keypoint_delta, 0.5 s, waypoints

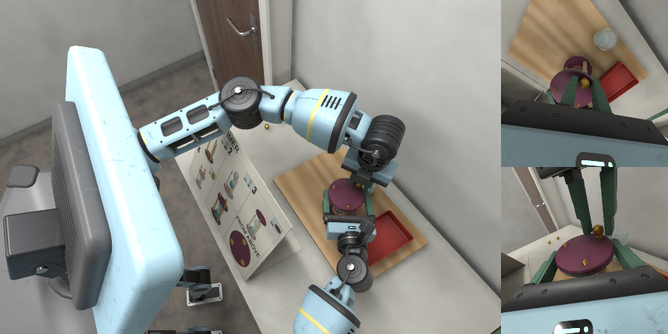R 183 753 329, 8 14 99, 100 1 -8, 95. L 215 720 347, -1 100 1, 85 1 -53, 26. Base. Camera 886, -9 86 50, 100 10 0

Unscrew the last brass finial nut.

R498499500514501500493501500 L500500500480500501520500498 B500500500
